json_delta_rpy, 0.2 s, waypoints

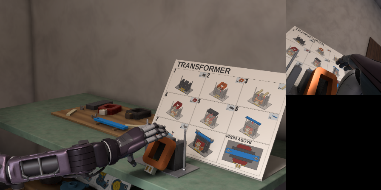R 490 -537 81, 81 21 -54, 58 -20 79, 81, tips 12 -19 98, 18 98 99, 3 99 100, -11 99 97, -24 96 80. Base. Camera -58 -1426 454, 50 84 -22, 86 -51 1

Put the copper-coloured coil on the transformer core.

{"arm": {"position": {"x": 8.9, "y": 2.3, "z": -4.5}, "thumb": {"thumb_x": 0.0, "thumb_y": -2.0, "thumb_z": -1.0}, "index": {"index_x": 0.0, "index_y": 2.0, "index_z": -1.0}, "middle": {"middle_x": 0.0, "middle_y": 2.0, "middle_z": -1.0}, "ring": {"ring_x": 0.0, "ring_y": 2.0, "ring_z": -1.0}, "little": {"little_x": 0.0, "little_y": 2.0, "little_z": -2.0}}}
